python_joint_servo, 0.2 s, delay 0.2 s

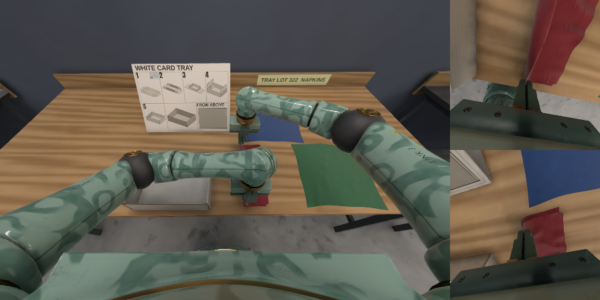R joints 79 13 -90 65 105 -95 82, 551 -71 64, 0 2 -100, -1 -100 -2, 2. L joints 60 1 -85 101 98 -125 140, 307 -71 64, -1 0 -100, 1 -100 0, 2. Torso joints 343. Base. Head 0 54. Camera 137 0 570, 58 0 -81, 0 -100 0
right.servo_j([1.384, 0.224, -1.563, 1.128, 1.836, -1.649, 1.426])
right.gripper.move(0.002)
left.servo_j([1.046, 0.012, -1.487, 1.771, 1.718, -2.180, 2.445])
left.gripper.move(0.002)
torso.move(0.343)
base.move(0.000, 0.000, 0.000)
head.move(0.001, 0.948)

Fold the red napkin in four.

right.servo_j([1.331, 0.105, -1.568, 0.978, 1.774, -1.588, 1.381])
right.gripper.move(0.003)
left.servo_j([0.976, 0.117, -1.498, 1.822, 1.616, -2.125, 2.365])
left.gripper.move(0.003)
